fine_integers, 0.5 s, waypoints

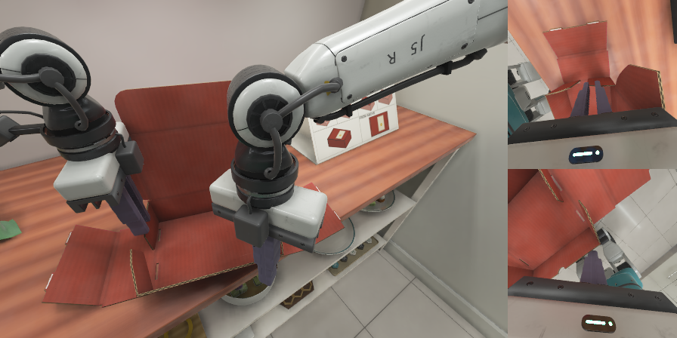R 283 -83 62, -13 -2 -99, -70 -71 11, 0. L 422 110 81, 3 -1 -100, 100 -1 3, 15. Base. Camera 151 -23 393, 74 -21 -64, -28 -96 0
28335,-8312,6230,28391,-11670,-1829,0,42201,10974,8131,22163,21934,214,1452,0,0,0

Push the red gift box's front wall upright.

31833,-8149,6079,28436,-11839,-2039,1,41633,11028,8034,22383,22153,-28,2365,-3,-1,-2
